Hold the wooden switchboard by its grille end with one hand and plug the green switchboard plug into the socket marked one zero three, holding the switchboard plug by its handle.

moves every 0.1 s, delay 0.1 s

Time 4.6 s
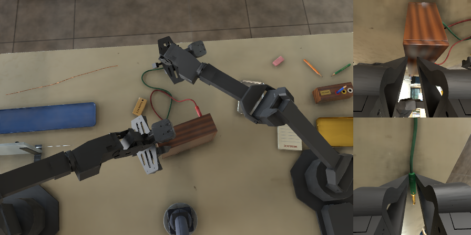C572 R495743380489596524473474593010 L496713302558580518465504594007

hold
hold
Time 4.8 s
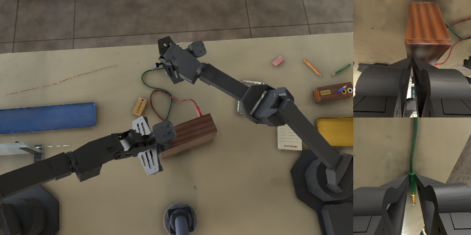C572 R495743380489596524473474593010 L496713302558580518466504594000

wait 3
L491506511500498503500
L499481508502499498512
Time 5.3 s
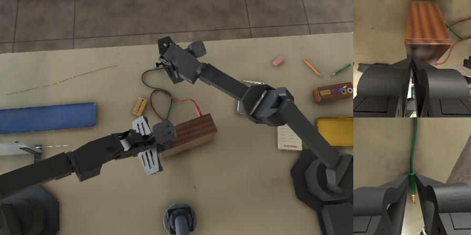C572 R495743380489596524473474593010 L496713302558580518466503594000

L497473507
L494470505502498498524
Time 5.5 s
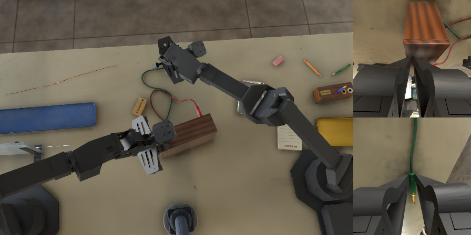C572 R495743380489596524473474593010 L494713303556581518465503594016

L491472502501498499500
L486477502501498500522
